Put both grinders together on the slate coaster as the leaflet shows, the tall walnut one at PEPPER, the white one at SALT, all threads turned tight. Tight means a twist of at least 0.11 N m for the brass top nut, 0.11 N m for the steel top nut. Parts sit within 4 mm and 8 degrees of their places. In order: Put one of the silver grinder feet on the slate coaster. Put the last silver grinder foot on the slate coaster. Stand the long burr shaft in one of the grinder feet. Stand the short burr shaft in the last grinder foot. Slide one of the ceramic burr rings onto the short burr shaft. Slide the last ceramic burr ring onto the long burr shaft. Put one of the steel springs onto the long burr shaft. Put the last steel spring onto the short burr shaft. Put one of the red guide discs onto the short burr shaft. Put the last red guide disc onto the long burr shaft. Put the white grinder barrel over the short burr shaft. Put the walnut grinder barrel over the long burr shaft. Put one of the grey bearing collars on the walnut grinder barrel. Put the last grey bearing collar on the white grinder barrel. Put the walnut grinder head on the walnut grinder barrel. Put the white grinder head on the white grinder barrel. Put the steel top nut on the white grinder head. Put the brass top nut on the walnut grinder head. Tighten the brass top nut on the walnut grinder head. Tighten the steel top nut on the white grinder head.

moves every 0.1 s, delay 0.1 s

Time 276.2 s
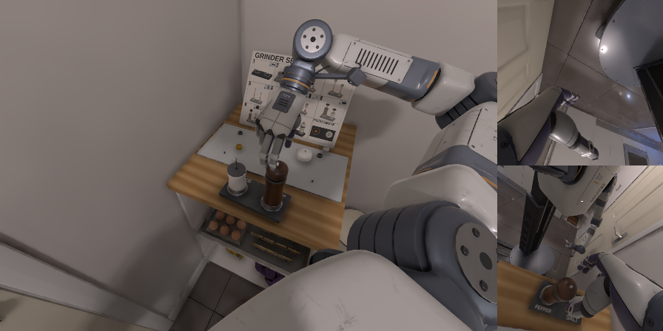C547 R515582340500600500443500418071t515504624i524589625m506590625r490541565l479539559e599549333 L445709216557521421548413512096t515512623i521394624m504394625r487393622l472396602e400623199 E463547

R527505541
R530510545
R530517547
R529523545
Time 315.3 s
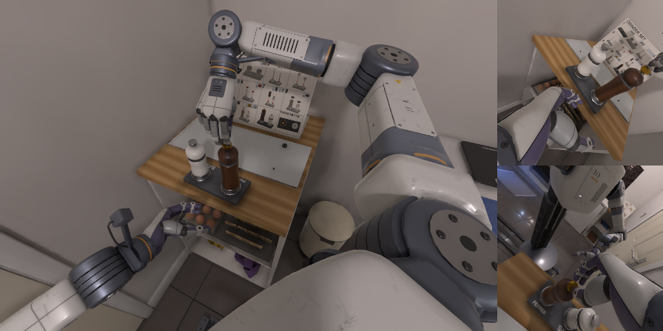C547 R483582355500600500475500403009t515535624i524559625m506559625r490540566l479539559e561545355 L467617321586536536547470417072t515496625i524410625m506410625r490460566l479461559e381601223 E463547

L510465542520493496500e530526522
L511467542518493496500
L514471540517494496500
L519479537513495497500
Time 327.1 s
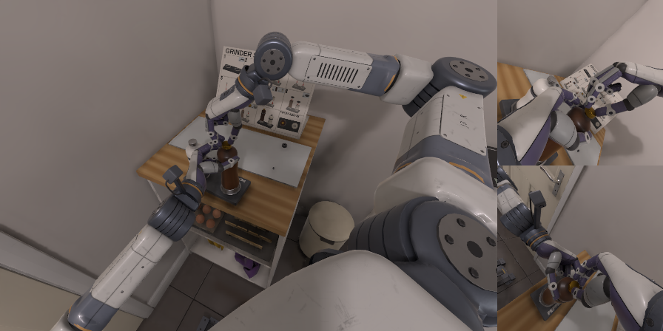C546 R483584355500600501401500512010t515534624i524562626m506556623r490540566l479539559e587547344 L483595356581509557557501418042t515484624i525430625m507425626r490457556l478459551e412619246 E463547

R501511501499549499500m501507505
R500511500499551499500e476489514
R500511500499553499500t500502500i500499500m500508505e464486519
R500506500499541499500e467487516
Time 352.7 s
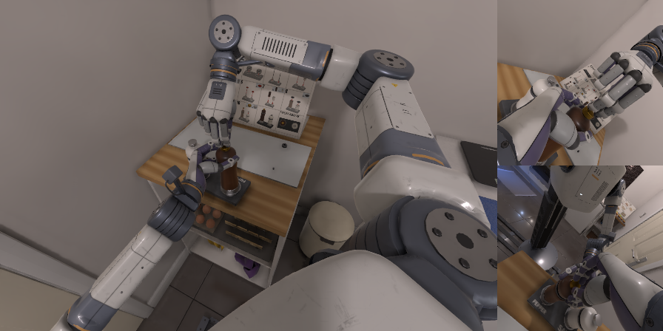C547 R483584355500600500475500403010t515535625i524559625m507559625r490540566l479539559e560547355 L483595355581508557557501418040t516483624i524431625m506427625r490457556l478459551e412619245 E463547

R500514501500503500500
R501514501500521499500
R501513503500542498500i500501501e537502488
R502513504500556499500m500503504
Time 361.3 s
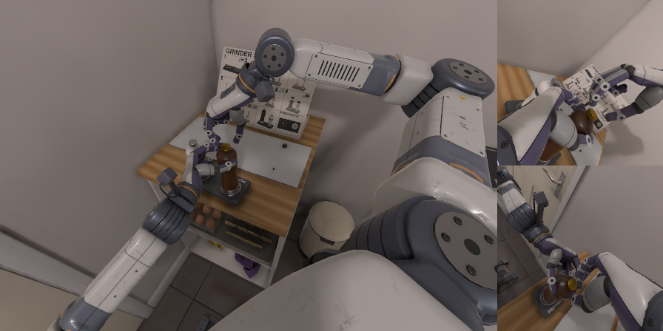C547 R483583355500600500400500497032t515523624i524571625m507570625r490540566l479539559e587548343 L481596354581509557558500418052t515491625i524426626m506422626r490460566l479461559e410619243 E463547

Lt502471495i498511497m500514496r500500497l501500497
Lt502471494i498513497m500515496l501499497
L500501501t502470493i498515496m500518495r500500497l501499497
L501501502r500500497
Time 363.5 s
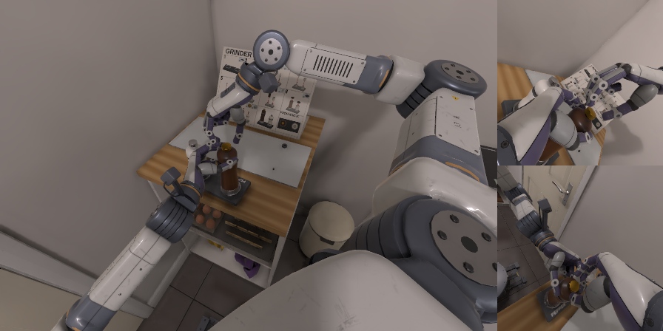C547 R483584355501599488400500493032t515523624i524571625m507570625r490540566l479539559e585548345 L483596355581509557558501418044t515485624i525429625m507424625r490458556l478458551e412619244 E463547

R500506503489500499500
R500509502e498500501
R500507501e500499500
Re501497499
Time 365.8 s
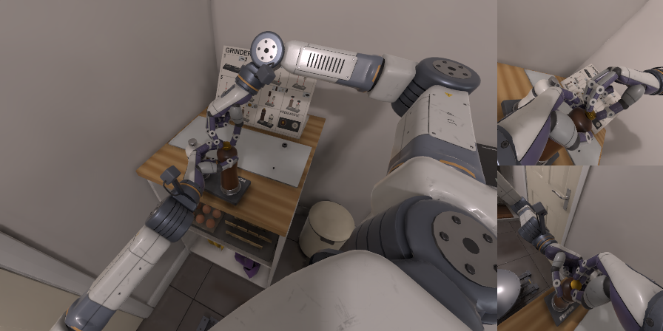C547 R483585355502597476400500493014t515532624i524560625m506561625r490540565l479539558e583548346 L483595355581509557558501418044t516485624i525429625m507424625r490457556l478458551e411619245 E463547

Rt502521491i498491497m499488495r500500497
Rt502520491i498490496m499488494r500500497l501501498
Rt502521490l500500498
Rt502522489i498489495m500487493r500500497l500500498
hold
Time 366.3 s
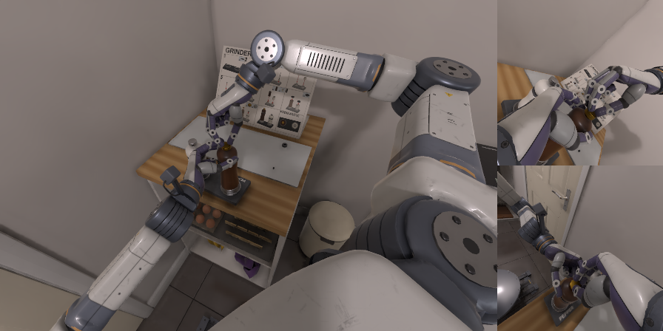C547 R483585355502597476400500492007t516538622i523559624m505560625r490540561l479540555e583548346 L483595355581509557557501418044t516485624i525429625m507424625r490457556l478458551e411619245 E463547

Rr500501497l500501498
R500506501
R500509501
R500512501r500501498l500501498
R501515501
R501516501
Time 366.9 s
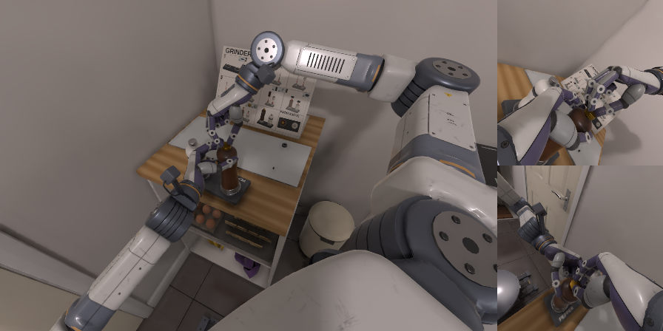C547 R483585356501597476400499493007t516538622i523559624m505560624r490541557l479541552e583548347 L483595355581509557558501418044t516485624i525429625m507424625r490457556l478458551e411619245 E463547

Rt502522490r499501499
R501515501
hold
hold
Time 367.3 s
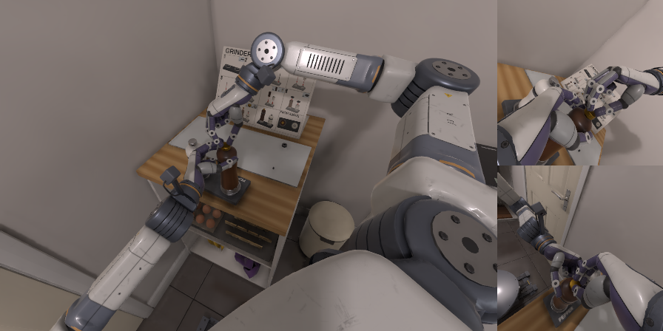C546 R483585356501597476400499493007t517538622i524559624m505559624r490542556l478541551e583548347 L483595355581509557558501418044t516485624i525429625m507424625r490457556l478458551e411619245 E463547

R502520501499499498500
R502524501499501497500
R503525501498507497500
R503525501498515497500
R503525501499519498500
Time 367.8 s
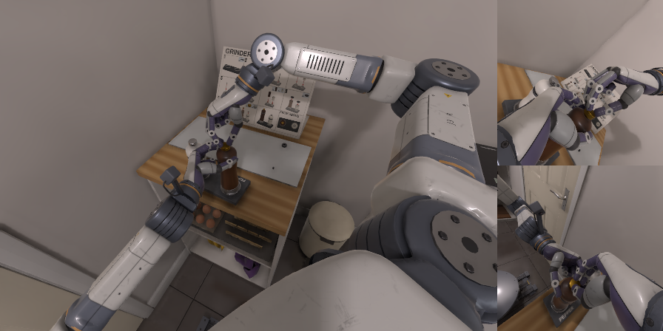C546 R483586356500597476400499496007t518538621i524560624m505559624r490542556l478541551e583548347 L482595355581509557558501418044t516485624i525429625m507424625r490457556l478458551e411619246 E463547

R503525501499520498500
R503525501499520497500
R502525501499520497500
R502525501499521497500
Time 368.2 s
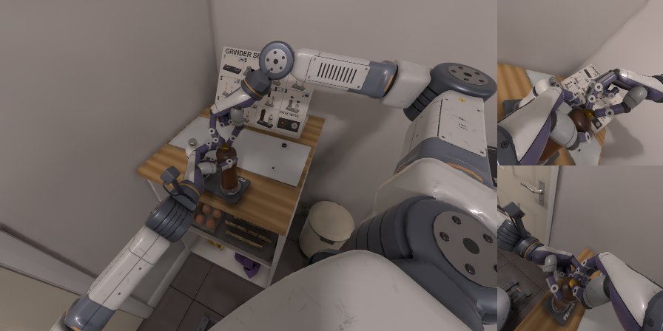C546 R483586356493597476403499523007t518538621i524560624m505559624r490542556l478541551e588549344 L482595355581509558558502418044t516484624i525429625m507424626r490457556l478458551e411619246 E463547

R502525501498520498500
R502525501498513498500
hold
L500504504
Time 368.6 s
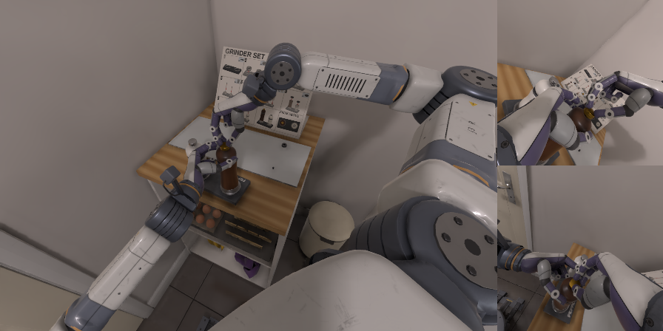C546 R483586356487597478411498546007t518538621i524560624m505560624r490542556l478541551e591549341 L482595355581509558558502418043t516484624i525429625m507423626r490457556l478458551e411619246 E463547

hold
hold
R500513501499501495500t501518493i497489497m500489495r500501501l500500501
R499502501t499506498i498497499m501498498r500500503l500500503
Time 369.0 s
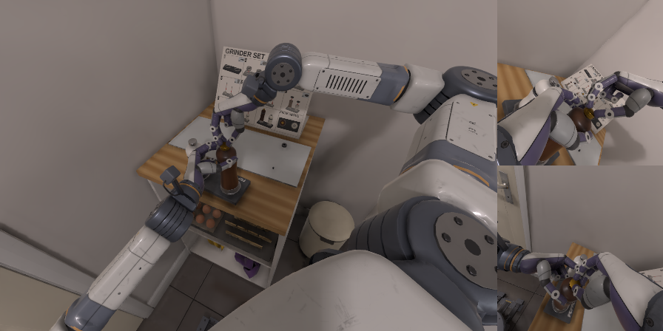C546 R483586356486597478412498547007t518538621i524560624m505560624r490542556l478541551e592549341 L482595355581509558558501418043t516484624i525429625m507423626r490457556l478458551e411619246 E463547

R498500502500500496500t498491503i500507501m501507501r500498508l501498507
R499501501500500498500t498485503i500510501m501510501r500498505l501498504
Rt498483503i500512501m501511502l500499503
Rt499486502i500506501m501505501r500500502l500500502
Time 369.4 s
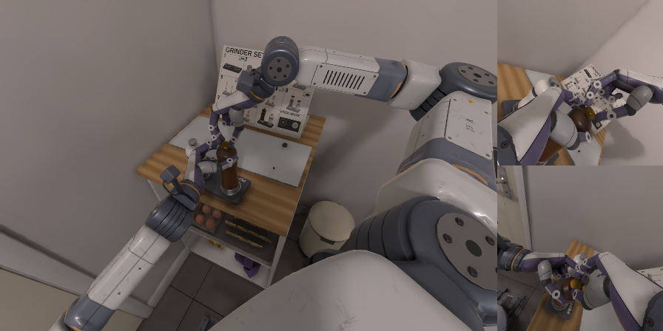C547 R483585355491597478412503547018t516532623i524565625m506566625r490541562l479540556e590548341 L483595355581509557557501418043t516484624i525429625m507424626r490457556l478458551e411619245 E463547

Rt500496500i500501500
R500499501t500501500
R500492501r500500502l501500501
R500485501
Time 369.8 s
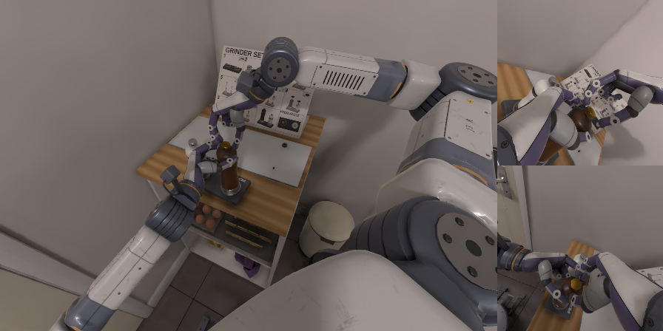C547 R483585355492597478412503547034t515522625i524571625m507571626r490541564l478540558e590548341 L483595355581509557558501418043t517485624i525429625m507424626r490457556l478458551e411619245 E463547

R500488501
Rl500500501
hold
hold
R499501500 L501504501
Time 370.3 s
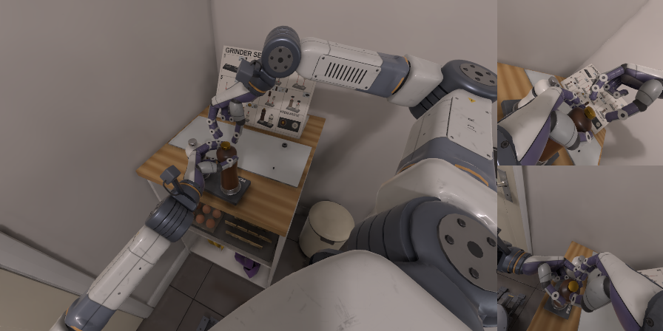C547 R484581355491597478412503547033t515523625i524570625m507571626r490541566l479539560e590547341 L483595355581509557558501418043t517484624i525429625m507424626r490457556l478458551e411619245 E463547

L503504501
hold
hold
hold
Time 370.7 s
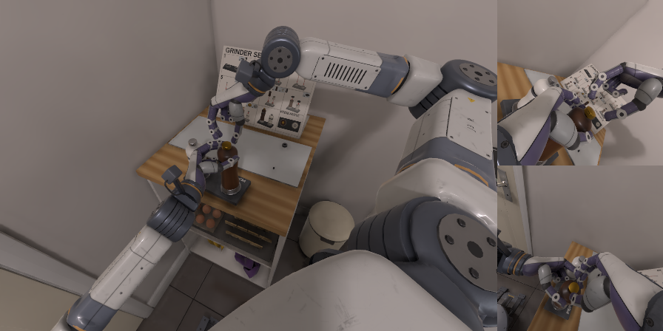C547 R483581355491597478412503547033t515523625i524570625m507571626r490541566l478539560e590547342 L483595355581509557558501418043t517484624i525429625m507424626r490457556l478458551e412619245 E463547

R496500503501495500500t500512500i500489500m500489500 L500502501t500486498i498506499m499509498
R492500505502489501500t501508498i500497499m499496498l500500499e492494505 L499501500t499500500i500501500m500501500
R488501507503484501500t500504500i500497500m500496500l501500500e488494508 L499500500t500502500i500498500m500498500
R486501508504482501500t500503500i500497500m500497500 Lt500504500i500496500m500496500
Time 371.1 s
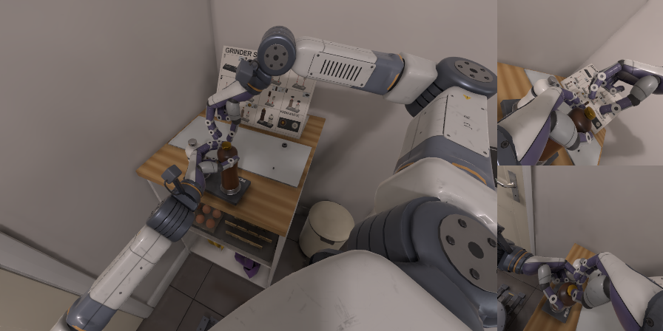C547 R481581356493597479408502538018t515531624i524565625m506564625r490541566l478539559e588547343 L483595355581509558558501418046t516487624i525429625m507423626r490457556l478458551e412619245 E463547

R483502508504481501500t501511497i499493499m500493498r500500499l500500499 Lt501508500i500486500m500490500r500501502l500501501
R481503509504481501500t500503500i500496500m500496500r500499500l500499500 L498501499t500513500i499480500m500486500r500504503l500500503
R477506511503481501500t500505498i500498499m500497499 L489501493t499508500i499486500m500490500r500502506l500501504e489498492
R473508513503481501500t501513496i499494498m499494498r500500498l500500498 L478501485t499503500m500496499r500501504l501503504e479497483
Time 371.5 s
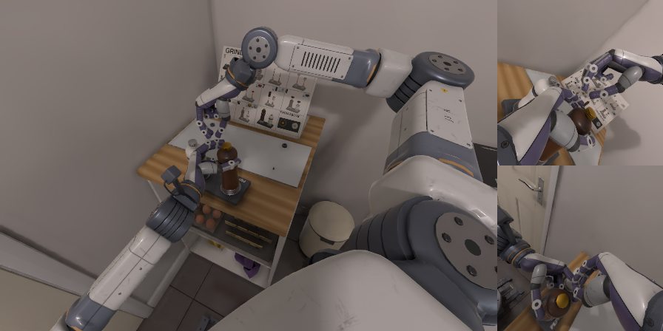C547 R476582359497598482401500516007t516537623i523560625m506559624r490540565l479539559e580546347 L483596355581509557558500418065t516494625i525415626m507414626r490459557l478459552e411619244 E463547

R470511514504481501500t500501500i500499500m500499500r500501500l500501500 L467503480i499500500r500500503l501502505e471495475
R469512514505481501500t501508497i499495499m500495498r500501498l500501498 L460506479r500499504e469493469
R474511512504481502500t499494502i501503501m500502501r500500502l501500501 L455511484l500500502e469490468
R481508509504481502500t500505498i500498499m500497499r500500499l501500499 L453515490r500500502l500500502e471488471
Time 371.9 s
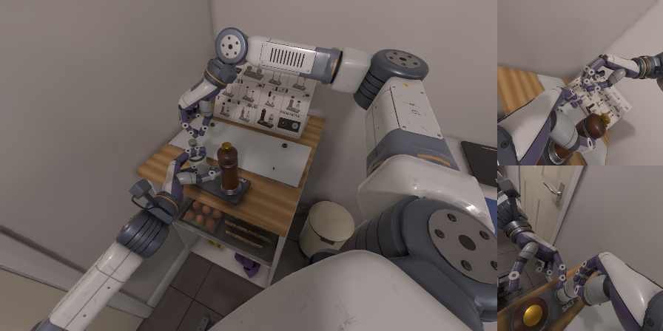C547 R463586365500599488401498486000t516544621i523556624m506555623r490541564l478540558e566547354 L469597347581509558558500418073t515497625i524409625m507410625r490459563l479461558e402617235 E463547

R489506506504481501500t499494502i501502501m500502501r500500501l500500501 L453514504r500500502e474484484
R494504503504481501500t500502500i500498500m500498500r500500499l500500499 L458509519e480480501
R497503502504481501500t499491503i500502501m500504502r500500502l500500501 L468508534r500500501e490481518
R497503502504481501500i500502501 L482509541e501486529
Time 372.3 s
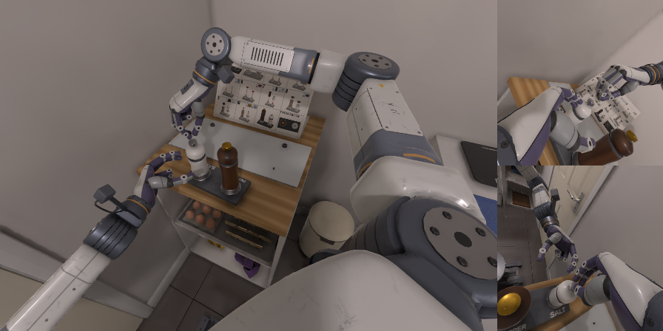C547 R458589368501600493409498459000t515542622i523557624m506555624r490540565l479539558e556549357 L451602350581509557558500418073t515497625i524410625m507410625r490459566l478461560e391611229 E463547

R497503501504481501500 L499508540
R498503501504482501500 L512506533
R498506500503485501500 L519505524
R499508500502489500500 L519503517
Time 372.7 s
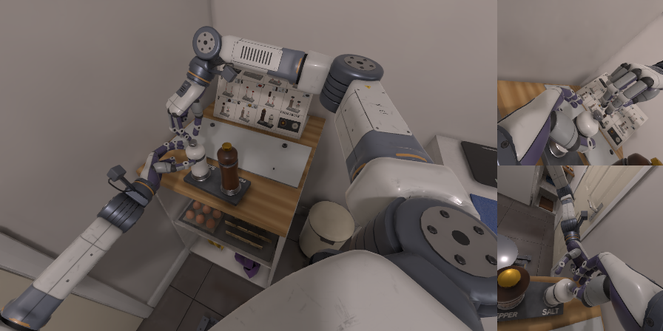C547 R457590368500600499422499437009t515535624i524559625m506559625r490541566l479539559e549550357 L451605365582509557557500418073t515497625i524410625m507410625r490459566l478461560e394607240 E463547

R499507500501494500500 L512501509
hold
hold
hold
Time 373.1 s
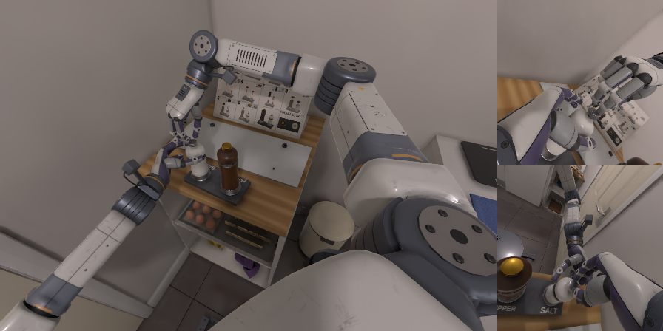C547 R457592368500600500427500431009t515535624i524559625m506559625r490541566l479539559e546551358 L455606368581509557557500418073t515497625i524410625m507410625r490459566l478461560e399609245 E463547

hold
hold
R501500500
hold
hold
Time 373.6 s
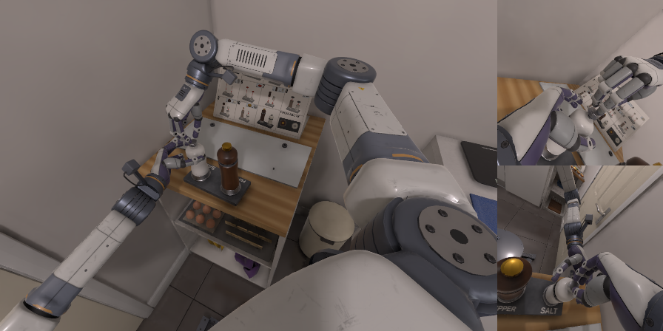C547 R457592368500600500427500431009t515535624i524559625m506559625r490541566l479539559e547551358 L455606368581509557558500418073t515497625i524410625m507410625r490459566l478461560e399609245 E463547

hold
R500500500 Lt500496500i500505500m500505500
hold
Lt500496500i500505500m500505500
Lt499496500i500505500m500505500
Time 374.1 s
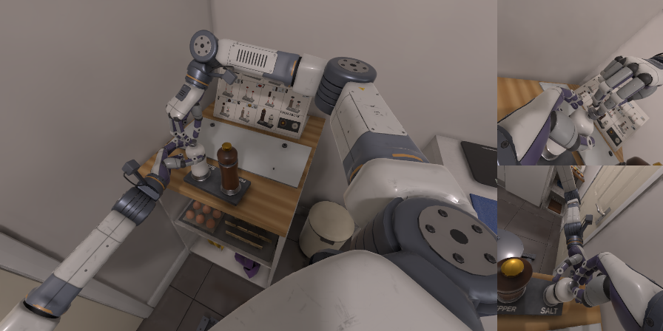C547 R457592368500600500427500431009t515535624i524559625m506559625r490541566l479539559e547551358 L455606368581509557558500418065t516494625i523414625m507414625r490459566l478461560e399609245 E463547

Lt499496500i500505500m500505500
Lt500496500i500505500m500505500
Lt500496500i500505500m500505500
Lt500496500i500505500m500505500
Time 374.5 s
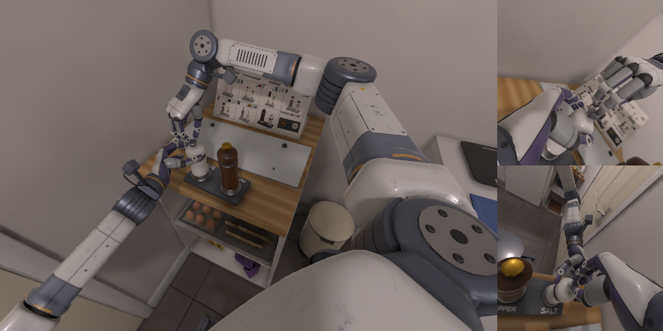C547 R457592368500600500427500431009t515535624i524559625m506559625r490541566l479539559e547551358 L455606368581509557558500418055t515490625i523420625m507420625r490459566l478461560e399609245 E463547

Lt500496500i500505500m500505500
Lt500501500i500505500m499500500
Li500505500m500499500
Lt500494499i500502499m500503499
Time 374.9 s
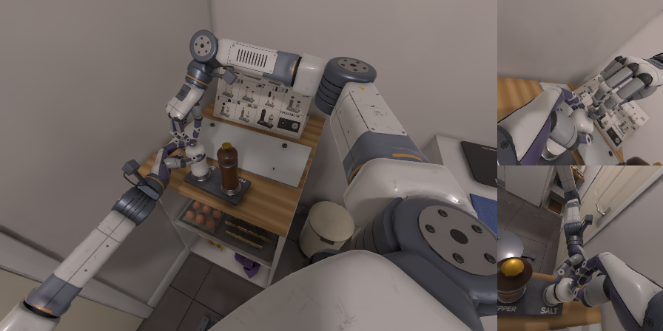C547 R457592368500600500427500431009t515535624i524559625m506559625r490541566l479539559e547551358 L455606368581509557558500418051t515489625i524424626m507423625r490459566l478461560e399609245 E463547

Lt501481498i499506499m500509498r500500498l501500498
Lt502471495i499511498m499514497r500500497l501500497
Lt502470494i499513497m499514496
Lt502470494i498515497m500517496r500500497l501500497
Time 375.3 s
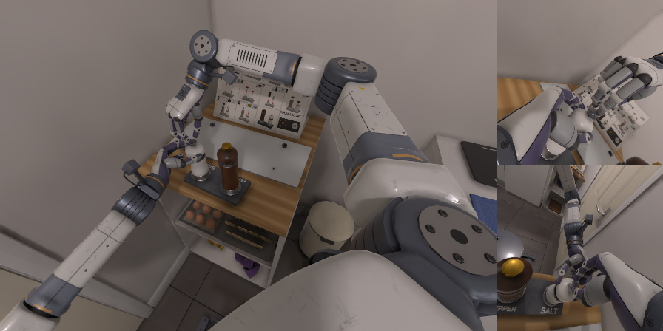C547 R457592368500600500427500431009t515535624i524559625m506559625r490541566l479539559e547551358 L455606368581509557558501418046t515486624i524427625m506423625r490459564l479461558e399609245 E463547

Lm500518495r500500497
Lt502470493i498513497l500500498
Lm500517495r500500497l500500498
R500501500 L500502500
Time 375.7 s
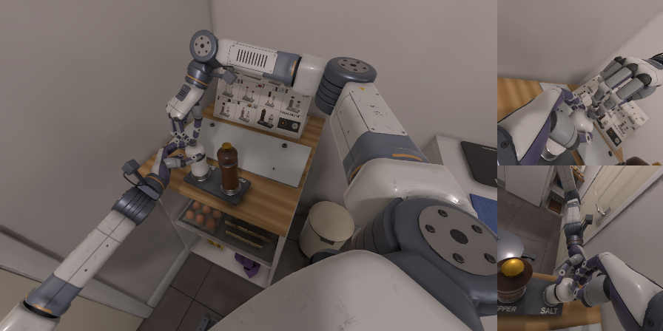C547 R457592368500600500427500431009t515535624i524559625m506559625r490541566l479539559e547551358 L455605368581509557558501418045t515486625i524428625m506424625r490460561l479461555e399609245 E463547

R499509502 L500503500r500499497l500499498
R499516503500504500500 L500504500
R499514503500523500500e519501498 L500504501
R501511503500544499500e535494495 Lt501470493r499499498l500499498
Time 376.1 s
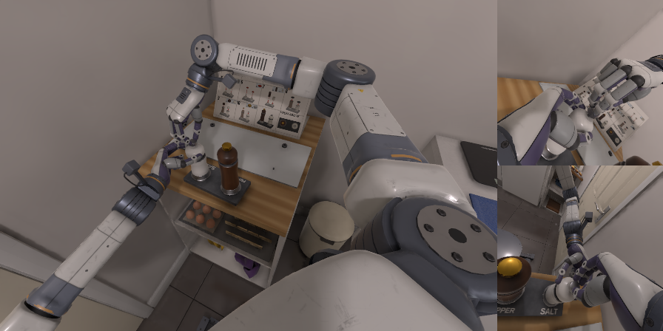C547 R456594369499600500424499435009t515534624i524559625m506557623r490541566l479539559e547552358 L455606369581509557558501418045t516486624i525428625m506423625r491459558l479460553e399609246 E463547

R503510502500551499500m500503503e537486493
R503510501499548500500t501503499i500498499m500503502r500500499e529484493
R501510501499545500500t501508498i500496499m500501501r500500498l500500498e519484494
R501510501499544499500t502512496i499495498m500499500r500500497e510486496
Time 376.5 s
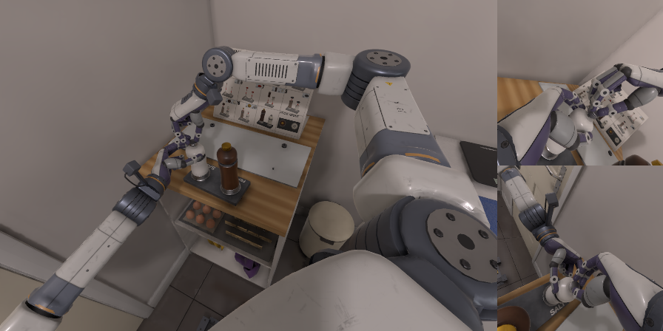C547 R456595369499600501400499495009t515534624i524558625m506558623r490541566l479539559e559547356 L455606369581509557557501418045t515486624i525428625m506423625r490458556l478459551e399610246 E463547

R501510500499543499500t502513496i499495498m500497500r500500497l501500497
R501510500499544499500t502513496m500496500r500500497e497501501
R500510500499547499500t502514495i499495498r500500497l501501498e488514505
R500510500499551499500r500500497l501501498e475514507
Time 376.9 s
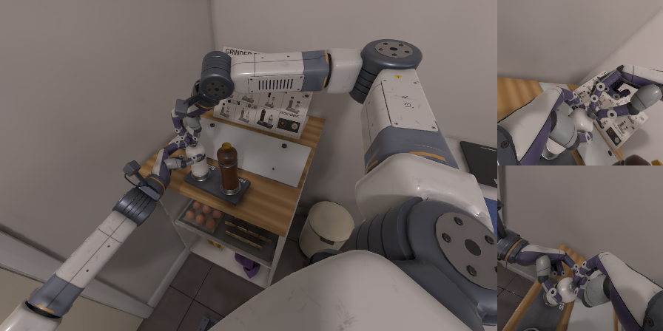C546 R456594369499600500415499553006t514536624i523556624m506558623r490540562l479539556e561542355 L455606369581509557557501418045t515486624i525428625m506423625r490458556l478459551e399609246 E463547

R499510500499554499500r500500497l500500498
R499510500499558499500t503513496i499496499l500500498
R499510500499560499500r500501497l500500498e445492504
R499508500499555499500e448491501
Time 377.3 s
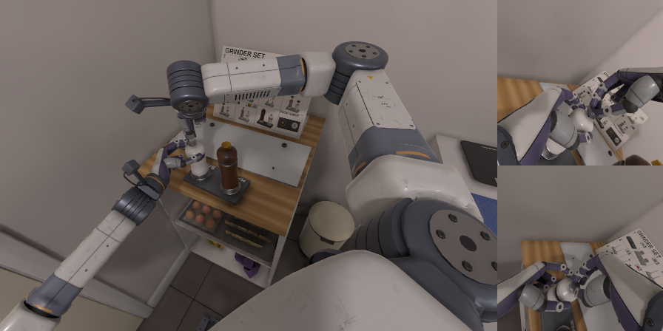C547 R456594369499600500476499597006t514536623i523556624m506558623r490540559l479540553e548544358 L455605369581509557558501418045t515486624i525428625m506423625r490458556l478459551e399609246 E463547

R499502500499534498500t503512496r500501498l500501498
R499497500499509498500t503510497i499497499m500497500r500501498
R500497501499478499500t502508498i499497499
R501498501500454500500t501501500i500499500m500500501r499501499l500501499
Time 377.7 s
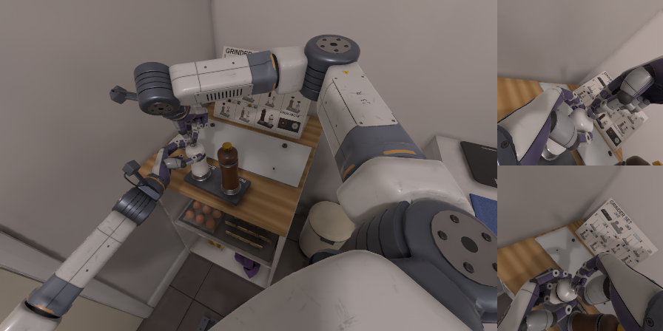C547 R456593368500600500510500599000t516544621i523555624m506556623r490542556l478541551e535542357 L456606368582509557557501418045t516486624i525428625m507423625r490458556l478459551e400609245 E463547

R502499501500443501500t499490503i501504501m500503502r500498510l501498508
R502499500500441501500i501504501m500503502r500498510l501498509
R501499501500445501500
R500500502500448501500r500500502l500500502
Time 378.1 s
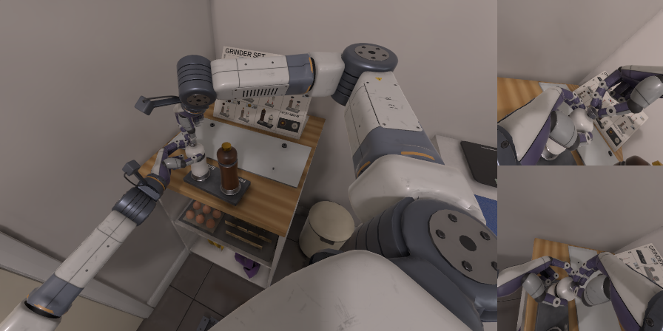C547 R457593368501600500439501579007t515536624i523558625m506558625r490540565l479539559e552545357 L455606368581509557557501418045t515486624i525428625m507423625r490458556l478459551e399609245 E463547

R500500502500451501500
R500499502500453502500e513505497
R500499502500454502500
R499499502500454501500e491514503
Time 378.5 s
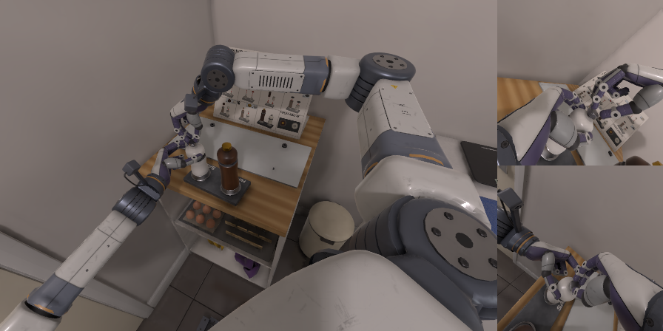C547 R457593369501600500403501523009t515534624i524559625m506559625r490540566l479539559e562548355 L455606368581509557557501418045t515486624i525428625m507423625r490458556l478459551e399609245 E463547

R498500502499453500500e480526506 Le500501499
R499501502499450500500
R499502502499445500500
R499505501500456501500
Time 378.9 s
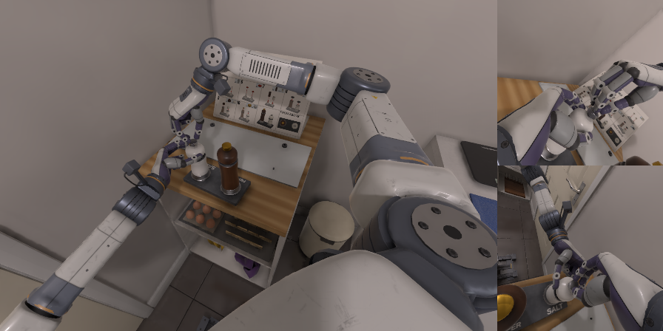C547 R457593369501600500410501457009t515534624i524559625m506559625r490540566l479539559e555556357 L455606368581509557557501418045t516486624i525428625m507423625r490458556l478459551e399609245 E463547

R499512500500477501500
R501513501500508500500
R502511501500536498500
R503510502500551498500t501501500m500503502
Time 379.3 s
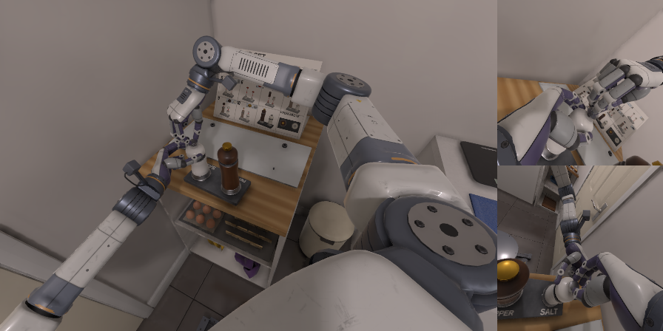C547 R456594369499600500419499442009t514534624i524559625m506557623r490540566l479539559e547559358 L456606369581509557557501418045t515486624i525428625m507423625r490458556l478459551e399609246 E463547

R502510501500552499500m500503503
R501510501499549500500t502502500m501504503
R501510500499548499500m501504504
R501510500499548499500m501505504
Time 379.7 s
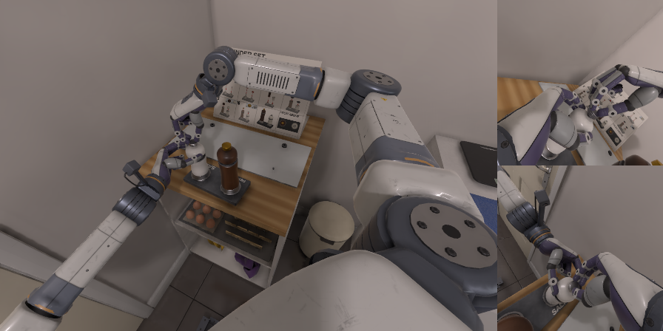C547 R456594369499600500400499508009t514534624i524559625m506557623r490540566l479539559e560556356 L455606369581509557557501418045t515486624i525428625m507423625r490458556l478459551e399609246 E463547

R501511499499549499500
R500511499499551499500m500505504
R499511499499554499500t503502500
R499511499499556499500m500505505
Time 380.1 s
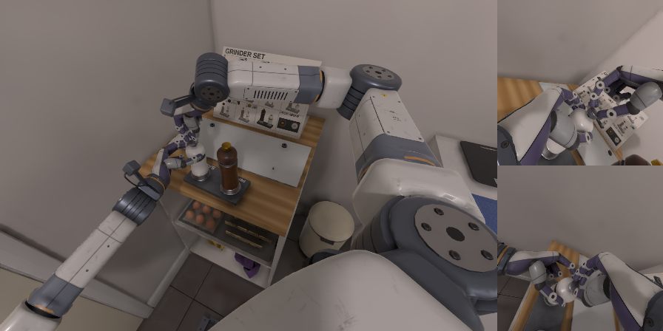C547 R456594369499600500428500570009t514534624i524559625m506558624r490540566l479539559e559554357 L455606369581509557557501418045t515486624i525428625m507423625r490458556l478459551e399609246 E463547

R499511500499558499500m500506505e453499506
R498512500500559499500e445500504 Lt503470493i496513497r500499500l500499500
R498509500500551499500e449504501
R499500500500531499500m500500501e468504499
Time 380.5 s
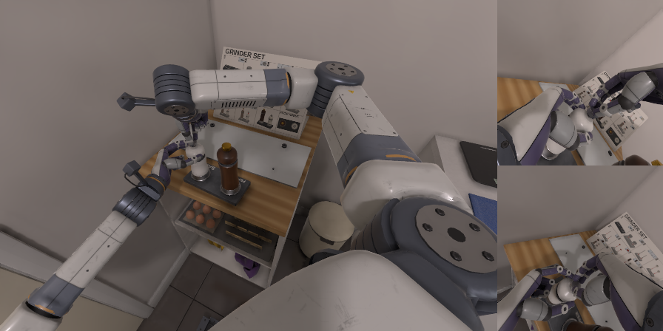C547 R456595369499600500499500600010t515537624i524559625m506564629r490540566l479539559e541553359 L455606369581509557558501418045t516486624i524428625m506423625r490458556l478458551e399610246 E463547

R500495501500503499500t501499500m500498499
R501496502500473500500t501498500m500496498
R501497501500451500500t500498500m500495497
R502499501500442501500t499499500m500496497e553501497 Lt500470493
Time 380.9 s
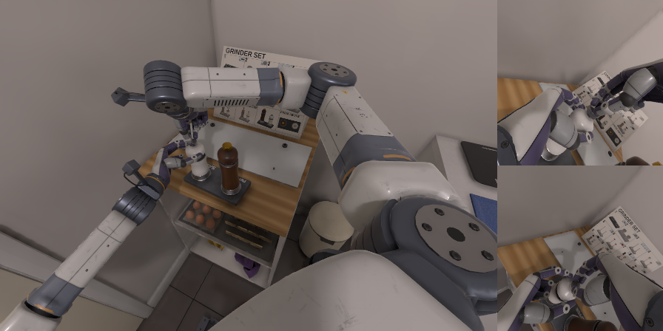C547 R456593368500600499491501600010t516535624i524559625m506562628r490540566l479539559e538554358 L456605368582509557557501418045t517486625i524428625m506424625r490457556l478458551e399609245 E463547

R501499501501442501500
R500500501501444502500t499500500m500497498
R500500502500445502500
R500500503500447501500
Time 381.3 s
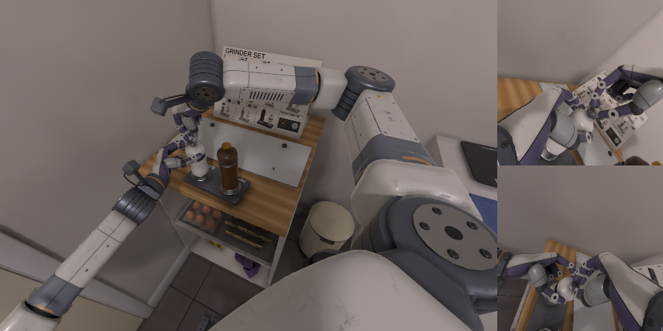C547 R457593368501600500422501563009t515535624i524559625m506559625r490540566l479539559e557555357 L455605368581509557557501418045t517486625i524428625m506424625r490457556l478458551e399609246 E463547

R500499502500449501500
R499500502499450501500
R499500502499451501500e486506503 Lt499470493
R499501502500450501500
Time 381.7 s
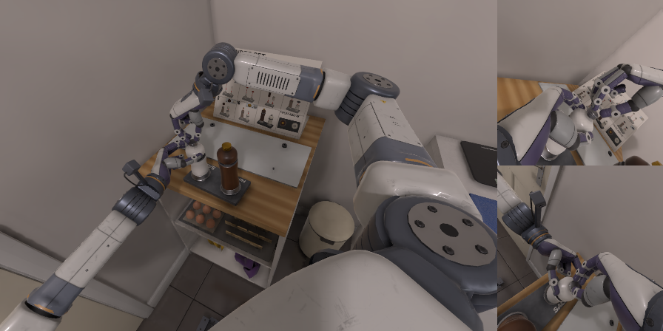C547 R457593369501600500400501497009t515535624i524559625m506559625r490540566l479539559e560558356 L455605369581509557557501418045t517486625i524428625m506424625r490457556l478458551e399609246 E463547

R499500502500446501500
R499500501499451501500
R498501501499470501500m500501500
hold
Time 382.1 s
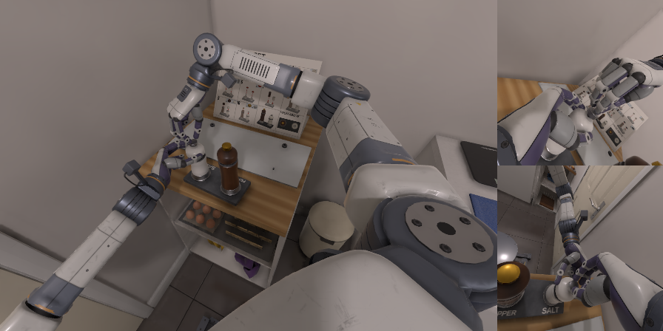C547 R457593369500600499424499434009t515535624i524559625m506559625r490540566l479539559e547561358 L456606368581509557557501418045t515486624i524428625m506424625r490457556l478458551e399609245 E463547

hold
hold
hold
hold
